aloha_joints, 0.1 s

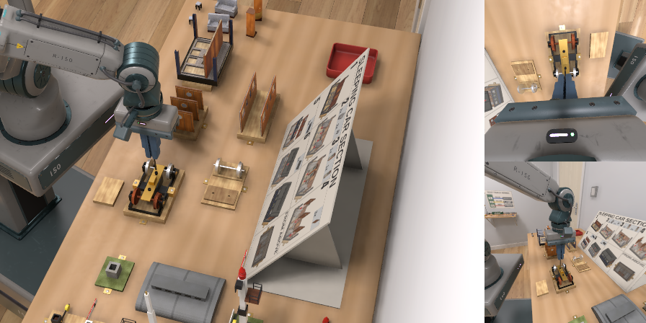R joints 74 33 92 120 -37 66 -73, 439 -16 117, 0 0 -100, -95 -31 0, 2. Torso joints 385. Camera 1103 -671 1190, -36 52 -77, 83 55 -1
[1.292, 0.582, 1.606, 2.096, -0.646, 1.154, -1.270, 0.02, 0.385]

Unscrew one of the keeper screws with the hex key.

[1.298, 0.461, 1.526, 2.091, -0.528, 1.088, -0.920, 0.00, 0.385]
